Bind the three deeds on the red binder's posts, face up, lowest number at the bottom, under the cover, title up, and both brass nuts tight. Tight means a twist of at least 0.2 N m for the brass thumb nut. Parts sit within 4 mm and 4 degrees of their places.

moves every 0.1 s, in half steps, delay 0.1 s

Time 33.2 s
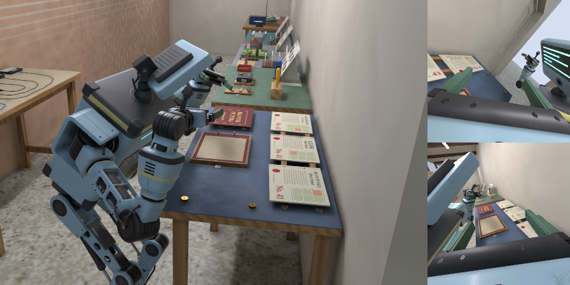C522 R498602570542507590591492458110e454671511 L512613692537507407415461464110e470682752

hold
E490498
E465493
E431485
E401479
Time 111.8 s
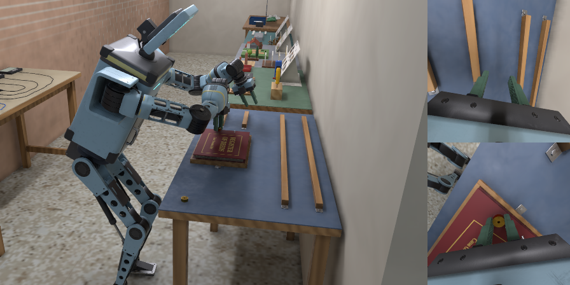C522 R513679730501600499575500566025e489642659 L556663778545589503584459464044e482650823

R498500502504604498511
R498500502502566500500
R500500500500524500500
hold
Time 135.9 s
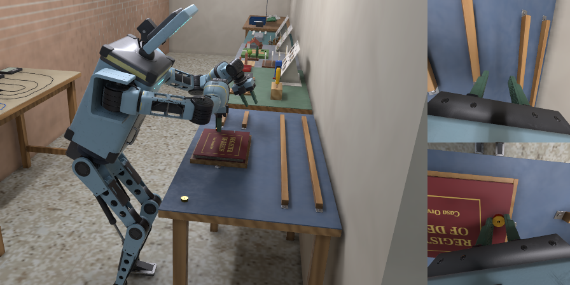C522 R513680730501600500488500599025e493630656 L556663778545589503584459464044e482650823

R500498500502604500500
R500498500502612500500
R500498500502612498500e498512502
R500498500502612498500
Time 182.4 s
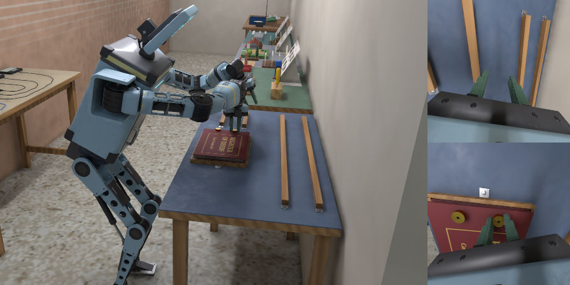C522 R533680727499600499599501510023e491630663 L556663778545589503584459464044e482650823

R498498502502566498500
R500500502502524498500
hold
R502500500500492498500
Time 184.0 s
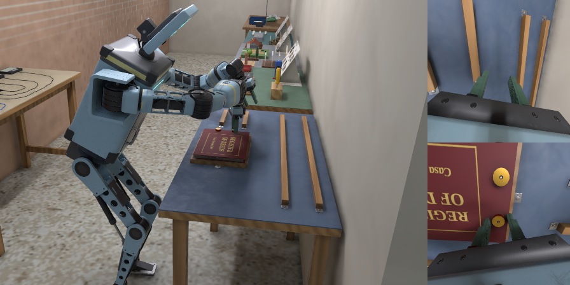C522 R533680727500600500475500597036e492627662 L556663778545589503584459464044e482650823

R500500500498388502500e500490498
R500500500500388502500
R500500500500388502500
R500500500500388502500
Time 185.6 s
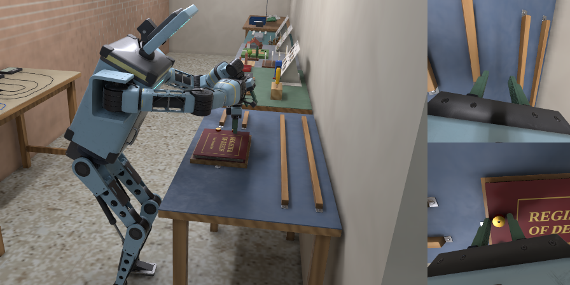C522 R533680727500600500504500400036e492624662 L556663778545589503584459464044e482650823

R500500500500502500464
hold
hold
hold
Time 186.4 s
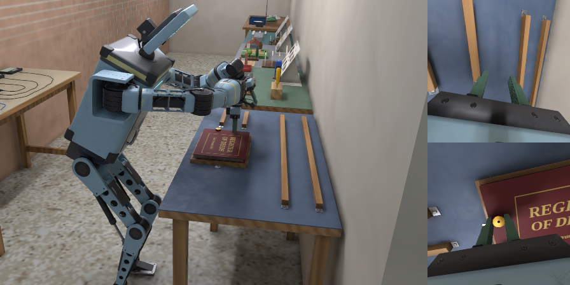C522 R533680727500600500480500402024e492624662 L556663778545589503584459464044e482650823

R500500500502608498500
R500500500502610498500e500502496
R500500500502610498500
R500498500502608498500
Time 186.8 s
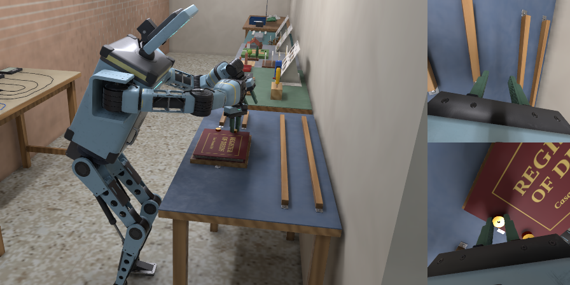C522 R533680727500600500415500447023e492624662 L556663778545589503584459464044e482650823

R500498500502608498500e502502500
R500498500502610498500
R500498500502606498500
R500498500500586498500
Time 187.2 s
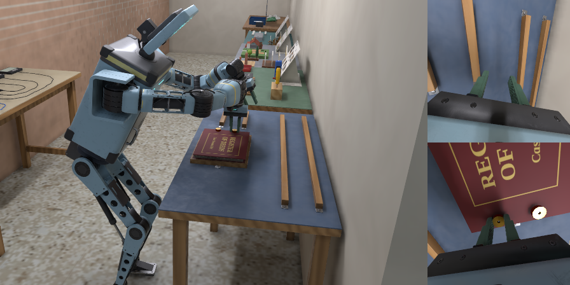C522 R533680727499600500403499525023e492625662 L556663778545589503584459464044e482650823

R500498500500564498500e500496498
R500498500500554498500
R500498500500554498500
R500498500500554498500
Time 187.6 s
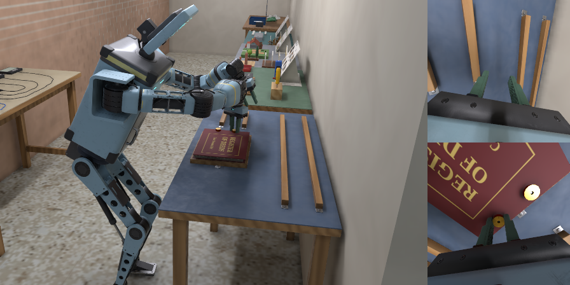C522 R533680727499600500427499568023e492626662 L556663778545589503584459464044e482650823

R500498500500552498500
R500498500500552498500
R500498500500550498500
R500498500500540498500
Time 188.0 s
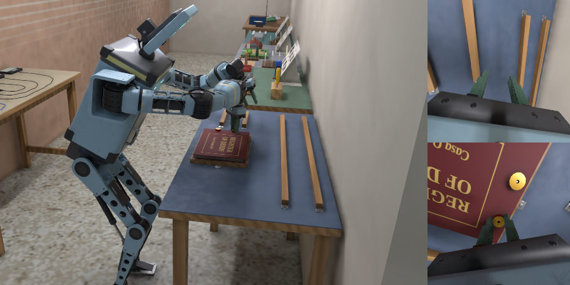C522 R533680727499600500459499591023e492627662 L556663778545589503584459464044e482650823

R500498500500526498500
R500498500500520498500e502494498
R500498500500518498500
R500498500500518500500
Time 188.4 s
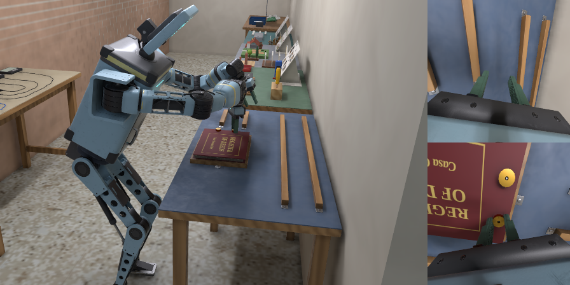C522 R533680727500600501477499597023e492627662 L556663778545589503584459464044e482650823

R500500500500496500500
R500500500500488500500
hold
hold
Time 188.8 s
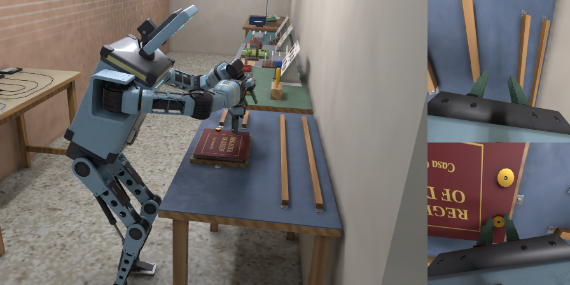C522 R533680727500600501477499597023e492627662 L556663778545589503584459464044e482651823

hold
R500500500500514500500
R500500500500528500500
R500500500500524500500
R500500500500512500500
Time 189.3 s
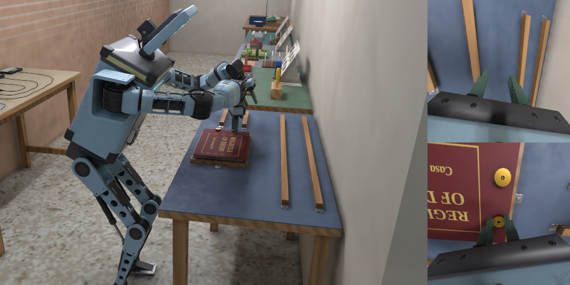C522 R533680727500600501486499599023e492627662 L556663778545589503584459464044e482651823

hold
hold
R500500500500502500521
hold
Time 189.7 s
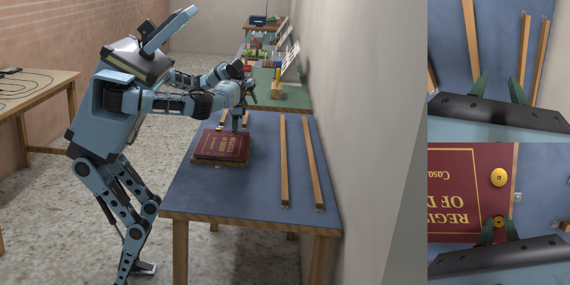C522 R533680727500600501490499600023e492627662 L556663778545589503584459464044e482651823

hold
hold
R500498500
R500490500
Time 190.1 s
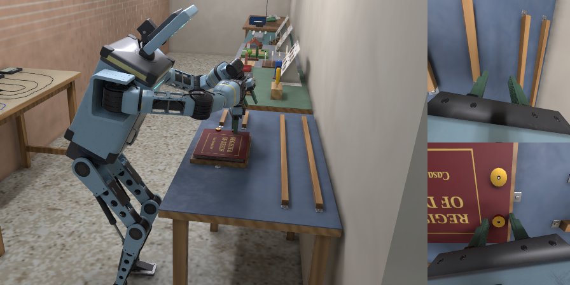C522 R533680727500600501491499600044e492627662 L556663778545589503584459464044e482651823

R498478496
R494466476502506496500
R487460453502510494500
R481462423503516492500e511490395
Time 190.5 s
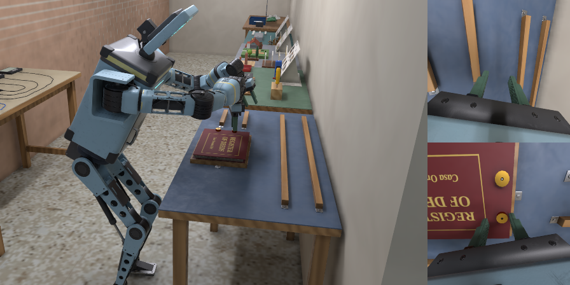C522 R532674724502600501494499600044e493626658 L556663778545589503584459464044e482651823

R474468402505520490500e506494373
R471472388505524488500e495498366
R468472384505524488500e483500369
R468470382505524488500e471500370
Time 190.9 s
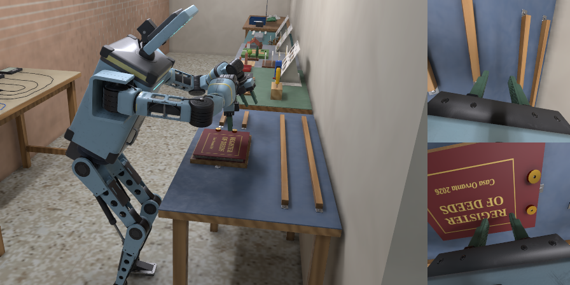C522 R525667703511599504509495599044e494625633 L556663778545589503584459464044e482651823

R466472382505524488500e462496376
R466472382505526488500e452494379
R468472384505524490500e445494387
R473476396505522490500e444494405
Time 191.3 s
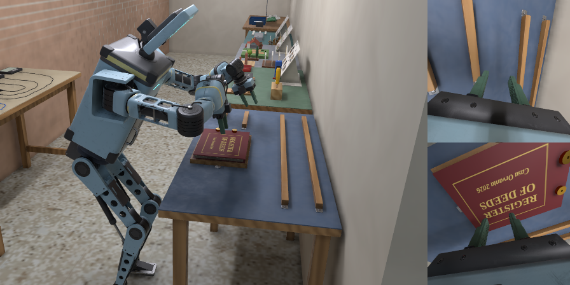C522 R518661677522597505526489596044e485624606 L556663778545589503584459464044e482650823

R476478411503520492500
R484484437502514494500
R490492463502508496500
R495498484
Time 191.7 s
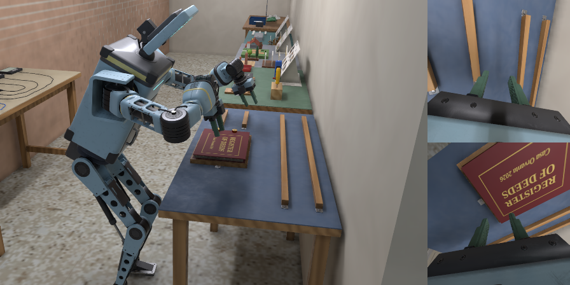C522 R513657661529596504537485592044e474623589 L556663778545589503584459464044e482651823

hold
R500500498
hold
hold
hold
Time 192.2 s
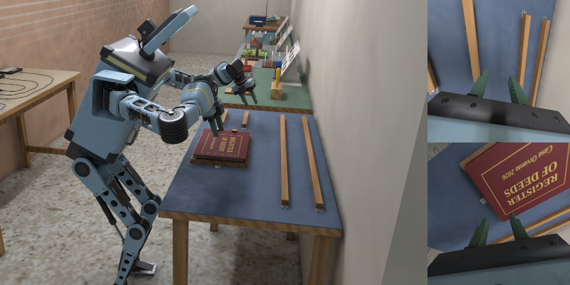C522 R513656659530595504537484591044e472623587 L556663778545589503584459464044e482651823

hold
hold
hold
hold
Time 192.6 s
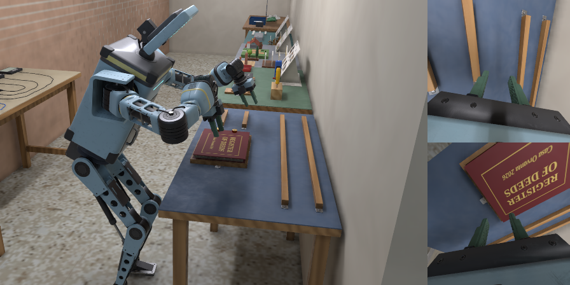C522 R513656659530595504538484591044e472623587 L556663778545589503584459464044e482651823

hold
hold
hold
hold
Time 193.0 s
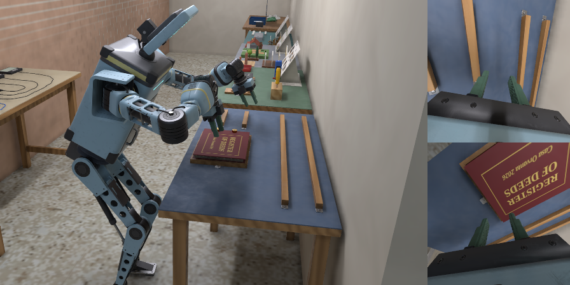C522 R513656659530595504538484591044e472623587 L556663778545589503584459464044e482651823

done
